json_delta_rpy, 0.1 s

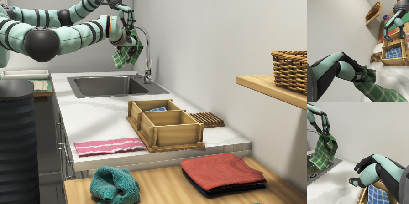R 511 -180 272, 3 69 -73, 99 8 11, 24, tips 13 21 105, 18 57 106, 3 58 105. L 577 19 363, 14 -14 -98, -69 69 -20, 0, tips 13 -30 106, 20 -41 105, 4 -43 107. Base. Camera 167 -1450 443, 33 90 -27, 94 -34 3

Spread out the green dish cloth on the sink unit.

{"right": {"position": {"x": 0.6, "y": 1.3, "z": -6.0}, "rotation": {"roll": 2.8, "pitch": 0.7, "yaw": 0.3}}, "left": {"position": {"x": -3.0, "y": -1.6, "z": -1.2}}}
